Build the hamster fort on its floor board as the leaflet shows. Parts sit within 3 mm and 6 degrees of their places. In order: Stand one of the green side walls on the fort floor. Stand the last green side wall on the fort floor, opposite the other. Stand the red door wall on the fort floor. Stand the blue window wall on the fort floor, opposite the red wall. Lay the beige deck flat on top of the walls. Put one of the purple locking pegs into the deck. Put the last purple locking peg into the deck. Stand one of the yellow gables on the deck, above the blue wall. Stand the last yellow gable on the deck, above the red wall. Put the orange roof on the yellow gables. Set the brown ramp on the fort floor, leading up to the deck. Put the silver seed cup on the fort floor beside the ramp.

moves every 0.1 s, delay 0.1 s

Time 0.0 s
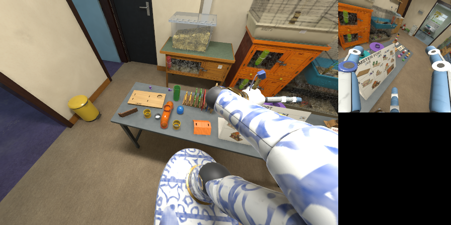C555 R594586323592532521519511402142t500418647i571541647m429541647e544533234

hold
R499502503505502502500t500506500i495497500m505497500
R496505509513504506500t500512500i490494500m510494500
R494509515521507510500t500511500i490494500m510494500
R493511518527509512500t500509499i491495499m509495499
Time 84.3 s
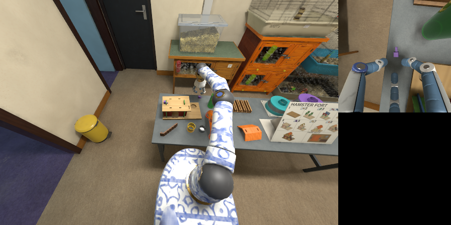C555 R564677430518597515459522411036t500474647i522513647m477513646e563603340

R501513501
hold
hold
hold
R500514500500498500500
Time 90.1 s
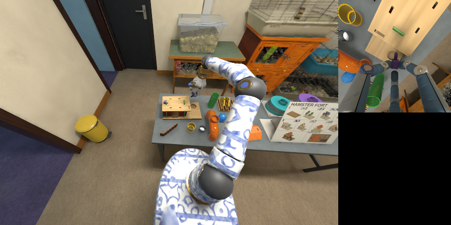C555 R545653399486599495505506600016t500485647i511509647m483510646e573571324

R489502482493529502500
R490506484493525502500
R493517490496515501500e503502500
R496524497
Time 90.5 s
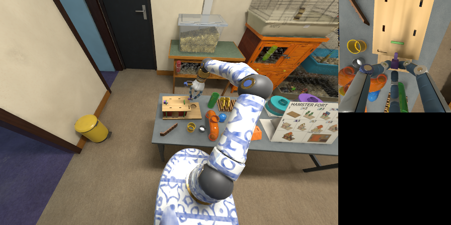C555 R541656392482598492539514591016t500485647i511509647m483510646e573568322

R498518500
hold
R500500500
hold
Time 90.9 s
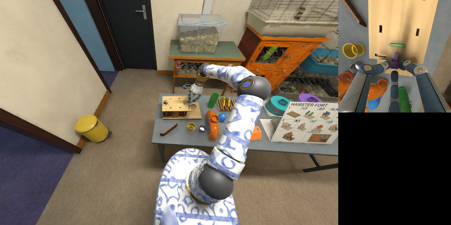C555 R540661392482598492539514591016t500485647i511509647m483510646e573570323

hold
R498503500500500501500
R496505500501499502500
R495507500
R494506500501499501500
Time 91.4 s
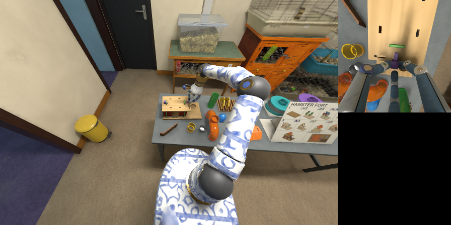C555 R539662392480598493538514591016t500485647i511509647m483510646e573571324

R494504500501499501500
R494502500
R494500500
R493500500
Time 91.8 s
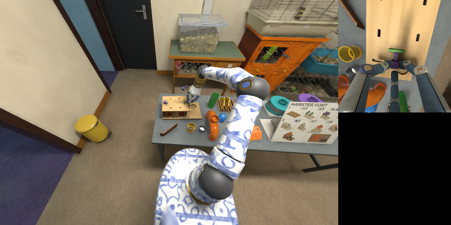C555 R537664392479598494537514592016t500485647i511509647m483510646e573571324

hold
hold
R500499500
hold
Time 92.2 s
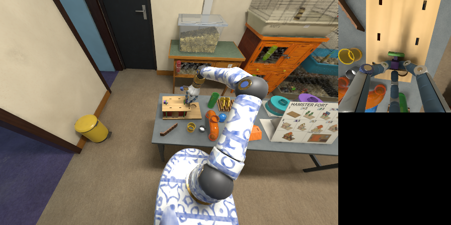C555 R535664392479598494537514592016t500485647i511509647m483510646e572571324

hold
R500500500
Rt500484500i509505500
Rt500489497i509505499
Rt500490496i508505499
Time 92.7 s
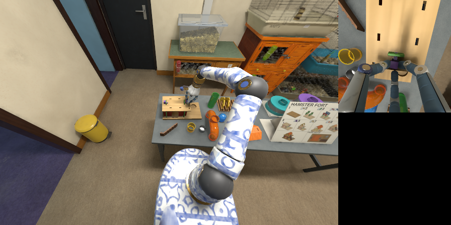C555 R535664392479598494537514592025t500476646i515511646m483510646e572571324

Rt500483498i510506499
Rt500483502i513506501
Rt500488503i515506501
Ri512505501
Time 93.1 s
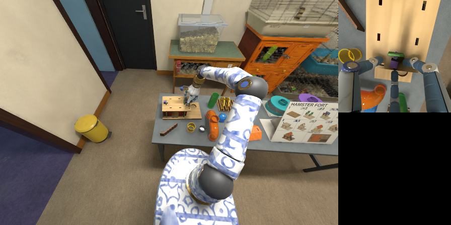C555 R535664392479598494537514592046t500459646i528518647m483510646e572571324

hold
hold
hold
R496500500499507499500
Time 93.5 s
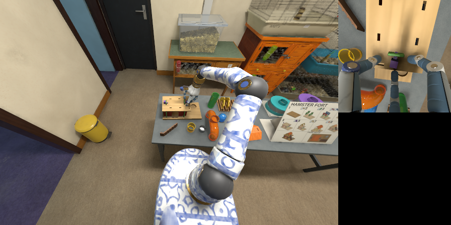C555 R535664392479598494537514592051t500459646i535521647m483510646e572571324

R492500499498512498500
R490500499498509498500
R490499500
R491499500
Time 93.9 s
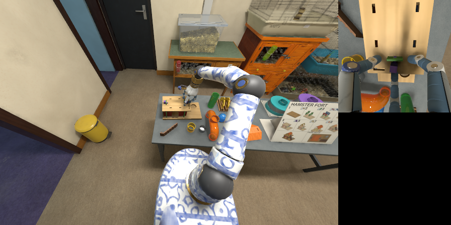C555 R531664392481598494548515587051t500459646i535521647m483510646e569570325

R493500500
hold
R499500500
hold
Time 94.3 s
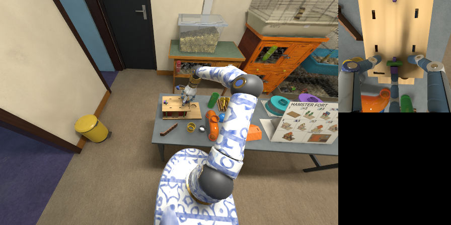C555 R530664392481598494548515587052t500459646i535521647m483510646e568570326

hold
R505486499t500502500i498498500m496503500
R513472500501501500500t500508500i493495500
R525466501502507499500t500512500i490494500m496502500e510483483
R536468503504514499500t500512500i489494500
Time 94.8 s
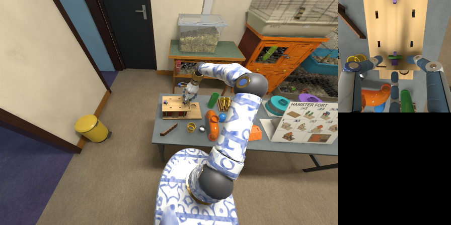C555 R535655392481598496551513585045t500466646i530517647m480512646e570565321

R547475504505519498500t500503500i498499500m500499500
R554483504506522498500t500507498i489494496m511494496
R556490505507523499500t500502500i498499500m499500500
R557493505508524500500t500504501i497498501m498502501e517492480
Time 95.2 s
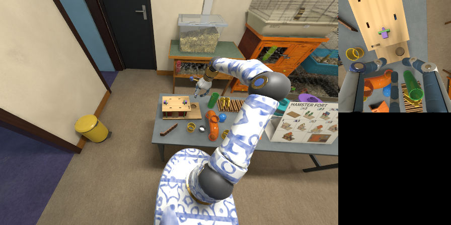C555 R557647395484598510575506566029t500474645i521512645m484509645e575558312

R557496505508524501500t500502500i497498500m501500500
R558499506508524502500t500512495i484491492m515492492
R557502506508523503500t500501500i501500500m498501501
R557505505509523504500i504503502
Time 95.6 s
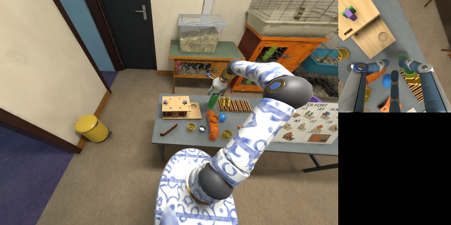C555 R581646398487596526593503537015t500481644i513507643m489507642e583558305

R556509505509523505500
R555514505509522505500
R552520506509521506500m498501500e524518494
R546524506509519506500i501500500e524522496
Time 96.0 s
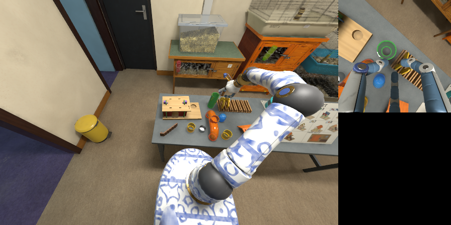C555 R605652401490590542600508505032t500476646i520512646m479512647e592563302

R530527507506513504500e518522502
R514526508503506501500
R503517506501502500500
hold
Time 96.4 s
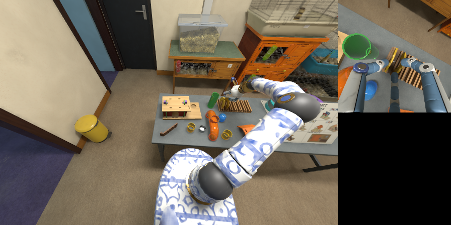C555 R613662404492588547599512493032t500476647i521512646m479512647e597571304

hold
hold
R497510501500500501500t500503500i498499500m502499500
R496521502500500502500t500505500i496498500m504497500
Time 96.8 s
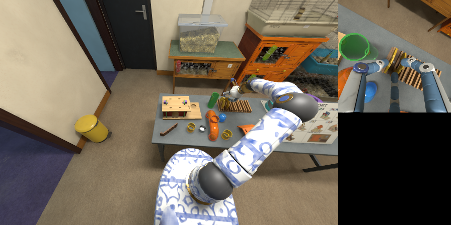C555 R613663404492588547599513493032t500476647i521512646m479512646e597571304

R497527505
R498527507t500505500i496498500m504497500
R498523507t500505500i496497500m504498500
R498517506t500505500i496497500m504498500
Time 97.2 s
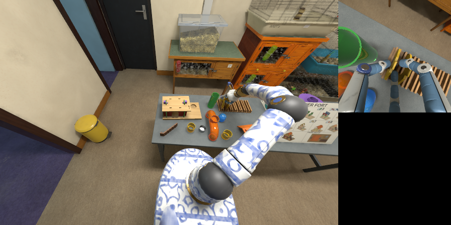C555 R611674407491588547599514493020t500483647i516510647m484509647e598578309

R499508503501500500500t500505500i496497500m504498500
Rt500505500i496498500m504497500
R500500500t500505500i495498500m504497500
Rt500499500i495498500m505497500
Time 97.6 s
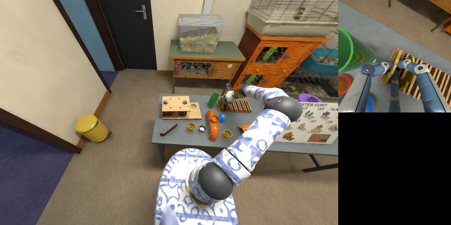C555 R611677408491587548599514493011t500488647i512507647m487508647e599580309

Ri495497500m505496499
Rt500499499i500499500m506495499
Rm506495499
hold
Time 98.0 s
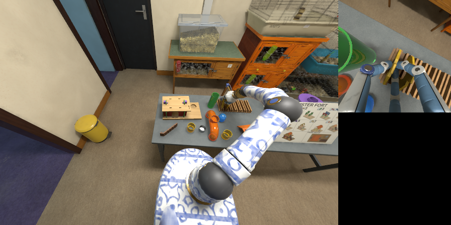C555 R611677408491587548599514493007t500485647i509506647m492506648e599580309

Rt500508496i489493494m510493493
Rt500520489i475485482m523485481
Rt500529480i465480468m532479466
Rt500530479i465480465m532479465
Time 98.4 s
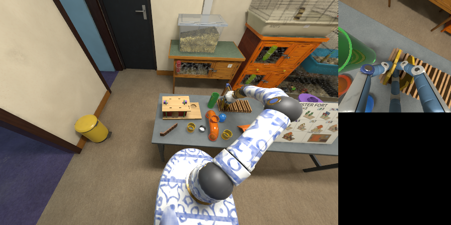C555 R611677408491587548599514493001t500488646i506504646m496505645e599580309

hold
hold
R499485499
R499468499
